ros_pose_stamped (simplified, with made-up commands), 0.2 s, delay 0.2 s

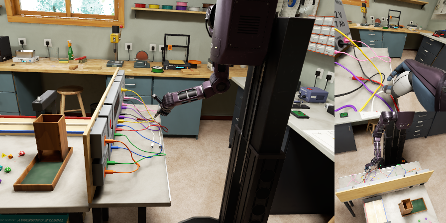R 292 -427 59, 50 -24 -83, -44 -90 0, 5, tips 13 27 104, 13 53 105, 5 36 62, -8 34 56, -18 33 50. Base. Camera 357 869 611, -9 -92 -38, -100 7 6
pose: {position: {x: 0.2920, y: -0.4269, z: 0.0586}, orientation: {x: 0.932, y: -0.214, z: 0.286, w: 0.065}}
gripper: {position: 0.0053}
thumb: {thumb_x: 0.0128, thumb_y: 0.0266, thumb_z: 0.1044}
index: {index_x: 0.0131, index_y: 0.0528, index_z: 0.1052}
middle: {middle_x: 0.0054, middle_y: 0.0362, middle_z: 0.0619}
ring: {ring_x: -0.0082, ring_y: 0.0340, ring_z: 0.0556}
little: {little_x: -0.0179, little_y: 0.0331, little_z: 0.0502}
base: {forward: 0.0000, left: 0.0000, turn_left: 0.000}

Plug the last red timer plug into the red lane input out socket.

pose: {position: {x: 0.2969, y: -0.4412, z: 0.0379}, orientation: {x: 0.903, y: -0.315, z: 0.269, w: 0.117}}
gripper: {position: 0.0000}
thumb: {thumb_x: 0.0134, thumb_y: 0.0319, thumb_z: 0.1028}
index: {index_x: 0.0140, index_y: 0.0478, index_z: 0.1034}
middle: {middle_x: 0.0054, middle_y: 0.0362, middle_z: 0.0620}
ring: {ring_x: -0.0083, ring_y: 0.0340, ring_z: 0.0558}
little: {little_x: -0.0179, little_y: 0.0331, little_z: 0.0492}
